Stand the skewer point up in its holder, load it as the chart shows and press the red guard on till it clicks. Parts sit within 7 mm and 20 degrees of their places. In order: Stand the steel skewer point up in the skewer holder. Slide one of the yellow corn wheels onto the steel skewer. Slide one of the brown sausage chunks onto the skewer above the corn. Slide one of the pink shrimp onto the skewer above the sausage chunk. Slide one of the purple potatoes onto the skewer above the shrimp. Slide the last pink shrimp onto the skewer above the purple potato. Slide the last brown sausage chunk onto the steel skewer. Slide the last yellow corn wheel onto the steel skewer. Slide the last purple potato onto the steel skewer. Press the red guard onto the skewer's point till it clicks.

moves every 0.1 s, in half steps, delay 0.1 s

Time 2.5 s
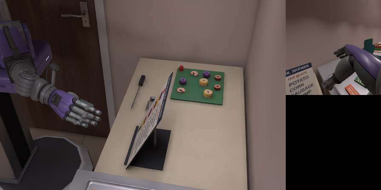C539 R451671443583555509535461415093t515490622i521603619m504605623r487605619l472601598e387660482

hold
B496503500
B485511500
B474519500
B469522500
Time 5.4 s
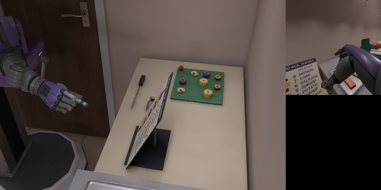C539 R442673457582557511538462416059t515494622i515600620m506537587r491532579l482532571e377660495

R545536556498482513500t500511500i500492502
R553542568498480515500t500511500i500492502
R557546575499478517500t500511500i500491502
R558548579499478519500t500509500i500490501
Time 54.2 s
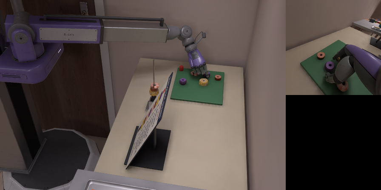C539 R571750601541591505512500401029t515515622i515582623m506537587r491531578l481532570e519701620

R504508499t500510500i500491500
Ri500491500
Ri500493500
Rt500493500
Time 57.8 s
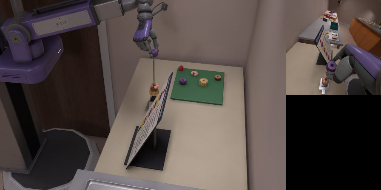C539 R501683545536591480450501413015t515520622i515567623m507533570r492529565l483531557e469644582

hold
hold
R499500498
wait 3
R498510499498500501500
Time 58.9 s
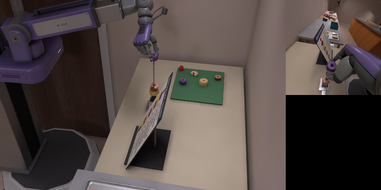C539 R501688545536591479450500413015t515520622i515567623m507533570r492529565l483531557e469648582

R498564499
R498582499
R498592499
R498588499
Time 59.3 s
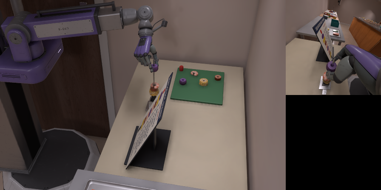C539 R501706545536591478450499413015t515520622i515567623m507533570r492529565l483531557e469664582

R498576501
R498556501
R498536499
R498518499
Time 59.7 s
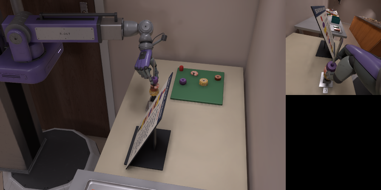C539 R501719545536591478450499413015t515520622i515567623m507533570r492529565l483531557e469675582

hold
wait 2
R498498499t500512498i501490498r500500498
Rt499503500i500502500m500500502r500500499
Rt500492502i500517500m500501507r499500503l500500502
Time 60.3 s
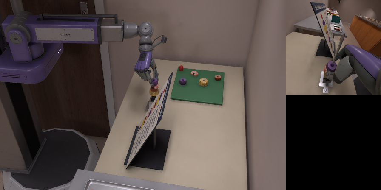C539 R501720545536591479450500413016t515520622i515568623m507533570r492529564l483531557e469675582

Rt500479501i499530497m499502512l501499505
Rt501475500i500531495m499503512r499502508l500500509
Ri501520496m499503510r500501506l499502511
Rt500488499r500501504
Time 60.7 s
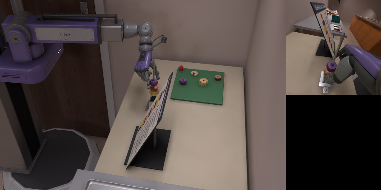C539 R501720545536591479450500413054t515499623i515599620m506535583r491530571l483530563e469675582

Rr500501503
Rt500496499r500501503
R492492502r500501503l501501502
R480478510
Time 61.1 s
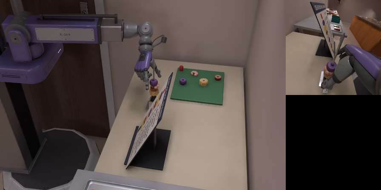C539 R501720545536591479450500413065t515490622i516604618m506536587r492531576l481532569e468675582

R472468525t500503500i500497501
R475466545500496500500t500507500i500494502
R499482563500490500500t500510500i500491502l500500501
R534510574501486502500t500511500i499490503
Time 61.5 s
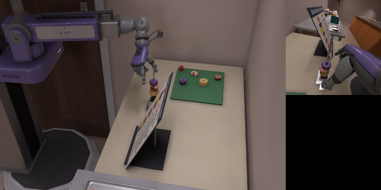C539 R497715551536591479451500413061t515493622i516601619m506536587r492531578l482533570e464671587

R561530576501482502500t500510497i499492500
R573538575502480501500t500511490i500491494
R574540570502482499500t500510487i500491489
R574540568502482499500t501509488i501490485
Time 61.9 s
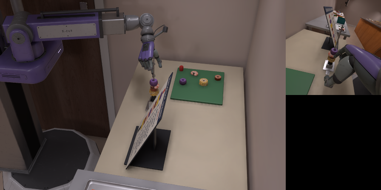C539 R510721568538591484463499407037t515510616i515587618m506536587r492532578l482532571e475676601

R576542570502480499500i500496493
R576542568502480499500t501504497i501496494
R574544568502482499500t500503499i500498499m500500499r500500499l501500500
R574544568502482499500t500501499i500500498m501500500r499500500
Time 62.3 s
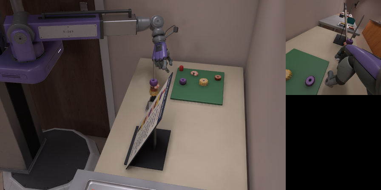C539 R526730583539591490476499403026t517517607i516579607m506536587r492532578l482532571e487684613

R573544566500482500500t500501500i500501500m500500501
R573544566500482500500t500504499i501497499m500499499r500499498l501500499
R572544563502484499500t500501500i500499500m499500500r500500499l501500500
R564544557501486498500t500499500i500499499l500500501
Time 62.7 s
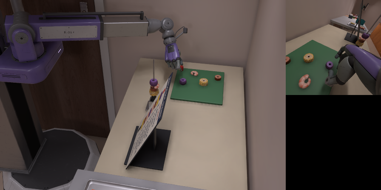C539 R540739596539592494486499401024t517519606i516579606m506536587r491531578l482532570e497691621

R552538545501488498500i500501499m500500501
R538530531
R522520519
hold
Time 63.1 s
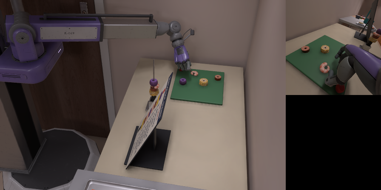C539 R553748607540591497494499400024t516518606i516578605m506536587r491532578l481532571e507700629

R500498500
hold
hold
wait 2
R498496499
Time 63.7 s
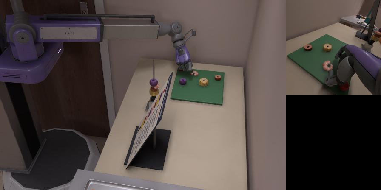C539 R554749607541591497494500400024t516518606i516578605m506536587r491532578l481532571e508700629

hold
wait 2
R503508497500498500500
R508518498
R510526499
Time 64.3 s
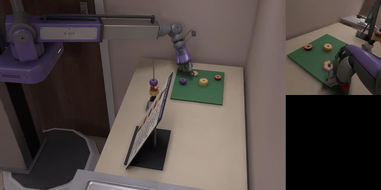C539 R554750607540591498495500400024t516518606i516578605m506536587r491532578l481532571e508700629

R512528499t500502499i500498500
R510528499t500505498i500495500
R508520498t501508498i501492500
R504508499t501509499i501490500
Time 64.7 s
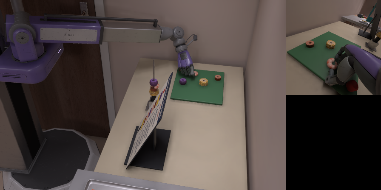C539 R557756607540591498495500400019t516521605i517575605m506536587r491532578l481532571e510706629

Rt501509500i501490500
Rt500501499i500498499m500500499l501500499
R498502501t500503498i501496498m500499496r500499496l502500497
Rt500505497i501493496m500498496l502499496
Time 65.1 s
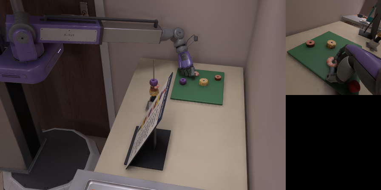C539 R557757607541591497495499400011t517527604i517570605m506536586r491531577l482532569e511707629

Rm500498496r500499496l502499496
R498498499t500507498i501492498m500498496r500499496l502499496
R499486498i501492498m500498496r500499496l502500496
R499468498t500506498i501494498m501499496r500499496l501500496
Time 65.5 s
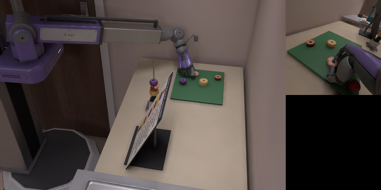C539 R557757607540591498495500400008t518528604i518568604m506533581r491530573l483531564e511707629

R494446493t500503498i501497499m501499496r500499496l501500496
R488430487502502499500i500498499m500499496r500499496
R479422471502504499500m500500497r500499496
R468416455500508500500m500500498r500500496
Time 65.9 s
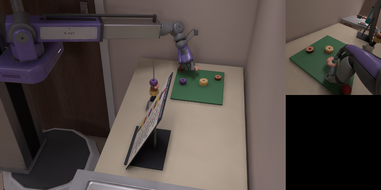C539 R555743604541591498494500400008t518528604i517569605m507532576r492529569l483530560e509695627

R459418443500512500500i501496499m500501498
R454420442500514500500i501495499m500500498r500500497l500501500
R452422441500514500500t500504499i501494498m500500497r500500497l500501499
R451426439498514501500t500505499m500500497r500500496
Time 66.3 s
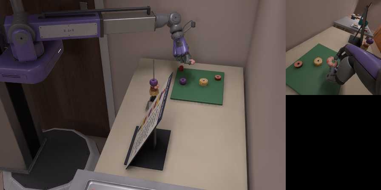C539 R546726593540591495485501401008t518527604i518569605m507532573r492529566l483531558e502680618

R451428437498514501500t500507498i501493497
R451426437498514501500t500508497i501493497m500500498l501500500
R449428438498514501500
R449428438498514501500t500508497i501492497
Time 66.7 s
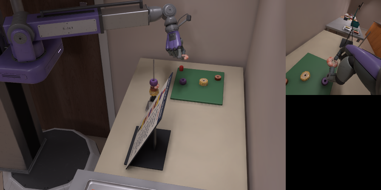C539 R536711580539592490475500403008t518528604i518568605m507532570r492529565l483531557e495667608

R448430436500516500500
R446432436500516500500
R444434435498514501500
R442436435498514501500
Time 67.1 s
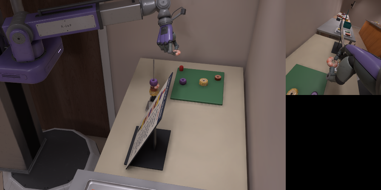C539 R524697567538592486465500406007t518528604i518568605m507532570r492529565l483531557e487655598

R440442434498516501500
R437450433498516501500
R438468435500516500500
R441484440500514500500
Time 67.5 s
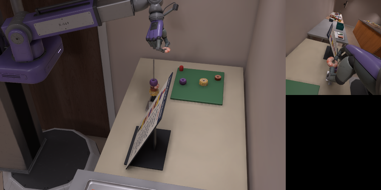C539 R511687553536592481455500411007t518528604i518568605m507532570r492529565l483531557e478647588

R454498455500510500500
R466504470500506500500t500507497i501493498
R481504485500504500500t500504498i501496499
Ri501497499m500500501
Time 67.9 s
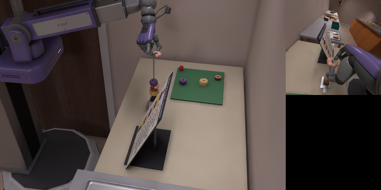C539 R504687546535592480451500413008t518528604i518568605m507532570r492529565l483531557e472648583

Rm500500502r500501499l501500502
Rm500500503r500501500l501500503
hold
hold
R498500499
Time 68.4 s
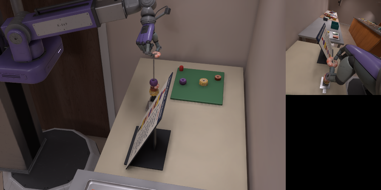C539 R504687546535592480450500413008t518528604i518569605m507532573r492530566l483531558e472648583

hold
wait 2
R494502502
R490508503499502498500
R490512503
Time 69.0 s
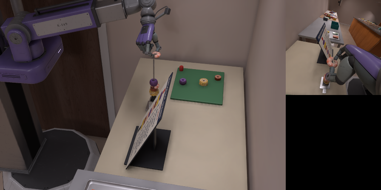C539 R503688547535591480450500413008t518528604i518569605m507532573r492530566l483531558e472649583

R494516500
R498522499
R498528499
R498538501
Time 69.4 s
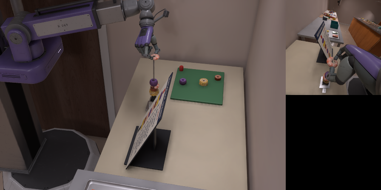C539 R502692547535591479449500414008t518528604i518569605m507532573r492530566l483531558e471651583

R498548501
R498564499
R498576499t500504499i500495498r499500499l500500502
R498580499
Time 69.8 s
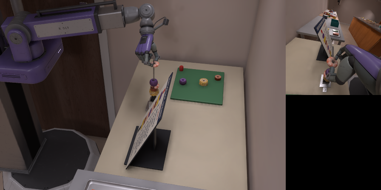C539 R502702547535591479450500414008t518528604i518569605m507532573r492530566l483531558e471660583

R499572498t500505499r499500498l500500501
R499552498t500506498i501494498m500500498r500500497l501500499
R498534499t500507497i501493497
R498516501t500506498i501494498m500500498l501500499
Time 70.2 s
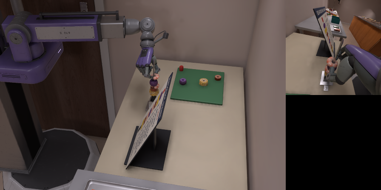C539 R503717547535591479449500414008t517528604i517568605m507532573r492529566l483531558e471673583

R498504501t500504499i500496499
Rm500500501l501500502
Rm500500502r499500500
hold
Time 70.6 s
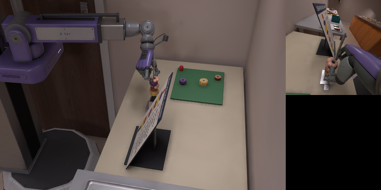C539 R502720547535591479449500414008t517528605i517568605m507532571r492529565l483531557e471675584

Rt501501502i500500504m500501502
Rt501493510i498512512m500501505r500500501l500500502
Rt500478516i497527514m499502509r500500504l501500505
Rt498468514i498532508m499502511r500499506l500500504
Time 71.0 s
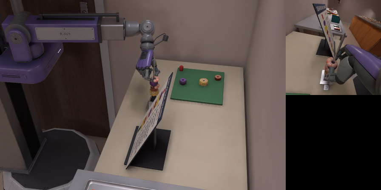C539 R502719547535591479449500414016t518524611i516575614m507533576r492529567l483531559e471674584

Rt496474508i500522501m499503508r499502509l500501509
Rt499484501m500502506l500501505
Rt501491499r500502505l500500503
Rt500495499r500501502l500501502
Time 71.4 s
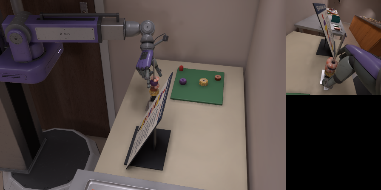C539 R502720547535591479449500414061t516493622i515603619m506536586r491531576l483532567e471674584

R496496499l499501504
R487486504
R475472513500498500500t499503500i500499500
R468458532500494500500t499507500i500496501
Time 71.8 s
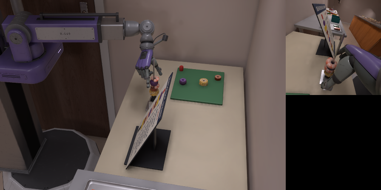C539 R501718548535591479450500414065t515490622i515603619m506536587r491531578l482532570e468672585

R474454549500488500500t500510500i500493502
R506466563500478500500t500511500i500491502
R540484568502468501500t500511500i500494502
R568502562502464501500t500511500i500495501
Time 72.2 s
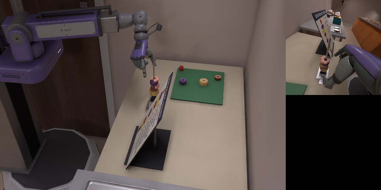C539 R500710559537591484460500408049t515502622i515595621m506536587r491532578l482532570e464667594

R578514548502462499500t500510500i500495501
R586524540502460499500t500508500i500493501
R590528532502460499500t500506500i500493501
R594532529501460498500i500492501
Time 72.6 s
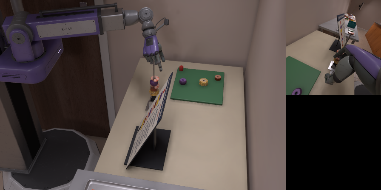C539 R516714570539592495487500401034t515513622i515588622m506536587r491532578l482532570e473670598

R595534527501462498500t500496500i500492500m500500499
R595536525501462498500t500498500i500488500m500499498r500499498l501500499
R595536525501460498500t500496500i500497500m500501500r500500499l501500501
R595536525501460498500t500501500m500501501
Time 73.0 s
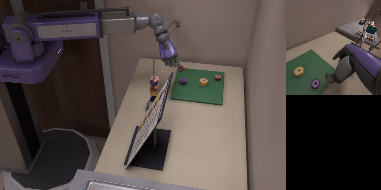C539 R537721576539592507514501401028t515513622i515576623m506536586r491531578l482532569e486676597

R595538525501462498500i500502500
R596538524501462498500t500506499i500495500m500499499r500499498l500500499
R597540526501462498500t500503500i500501500m500499500r500499500l500500501
R597542526501462496500
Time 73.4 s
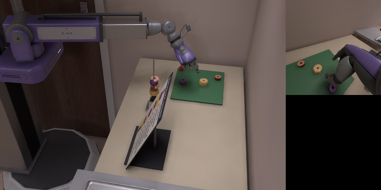C539 R557729582536592517541501409025t515515622i516575623m506536586r491531578l482532570e501683595

R595542527501462496500m500501501
R586542525501468496500r500500499
R577540524501474496500
R557532519501482498500
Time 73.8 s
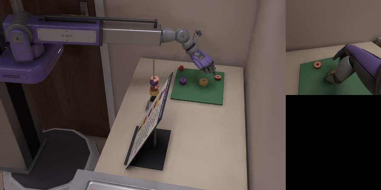C539 R574737588533591525561500420027t515516622i516579623m506536587r491531579l482532571e513690594

R537524512499490498500
R516512506
hold
R499498498502500499500
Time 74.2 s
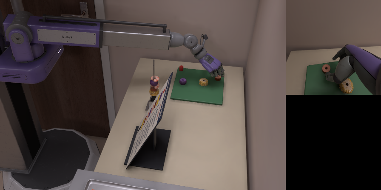C539 R583743591531591528567499426027t515516622i516579623m506537587r491531578l482532571e521695594

hold
hold
R500508500
R504518505
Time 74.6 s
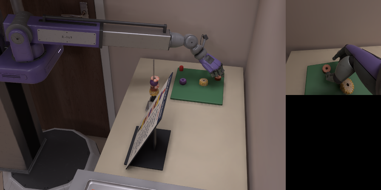C539 R583743591532591528567500426027t515516622i516579623m506537587r491531578l482532571e521696594

R507528509
R507530509t500501500i500497500
R507526509t500505500i500494500
R506518507t500508500i500491500
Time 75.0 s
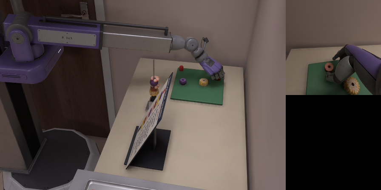C539 R585750593532591528567500426026t515517622i516578623m506537587r491531578l482532571e523702596

R502510501t500510500i500490500
Rt500509500i500496500
Rt500499500
Rt500501499i500495500m500499499l501500500
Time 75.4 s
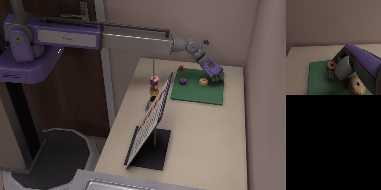C539 R586752594532591528567500426014t515525623i515570623m506537587r491531578l482532571e524703596

Rt500506497i501489498m500498496r500499496l501500497
Rt500511497i501488498l502499496
R498494499t501512497m500498496r500499496l502499496
R498476499t501513497i501489498m500498496r500499496l502500496
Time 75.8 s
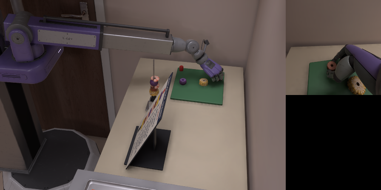C539 R586752594532591528567500426012t515524622i515567623m506535584r491530576l483531567e524703596

R496456499m500498496r500499496l501499496
R487432491500506500500m500499496r500499496l501499496
R474418482500512500500m500499496r500499496l501499496
R454414471501520502500m500499496r500499496
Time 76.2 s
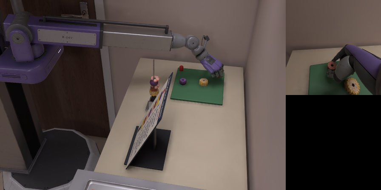C539 R585744593532591528566500425010t515525622i515567623m506533580r492529572l483530563e523696596

R437416460501528502500t501511497m500499496r500499496l500500498
R427422454501534502500m500499496r500499496l500501498
R424428451500536500500m500499496r500500496
R421430448500538500500
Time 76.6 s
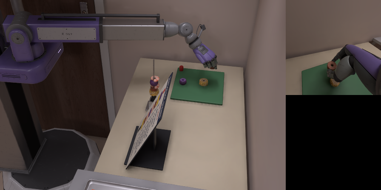C539 R573727586536591522551501414010t515525622i515567623m507532575r492528568l483530559e513681595

R421434450501538502500m500500497r500500497l500501499
R417434449501538502500
R417436449498538501500
R417436449498538501500
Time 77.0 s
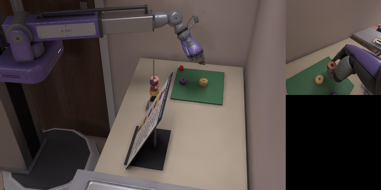C539 R555711574541591511523501403010t515525622i515567623m507532571r492528565l483531557e498666593

R417436449500538500500m500500499r500501498
R417438449500538500500
R415440449498540501500
R413442450498540501500
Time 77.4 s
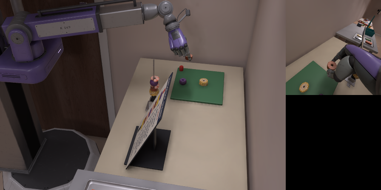C539 R537698564543590499496501400009t515525621i515567623m507532571r492529564l483531556e487656591

R410444449500538500500
R409450449501538502500
R407456450499538502500
R412466454498534501500
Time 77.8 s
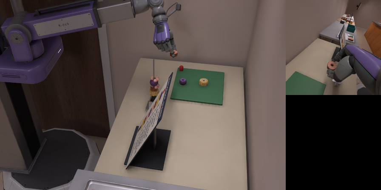C539 R519687554541591488469501405009t515525621i515567623m507532571r492529564l483531556e477647586

R418476459498530501500
R435486469499522502500
R452494476499516502500
R473498487
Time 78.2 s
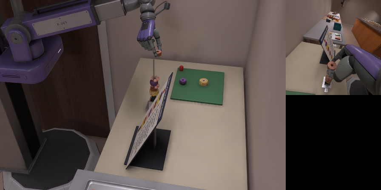C539 R504683547538590480453500412009t515525621i515567623m507532570r492529564l483531556e471645583

hold
hold
hold
R501512498
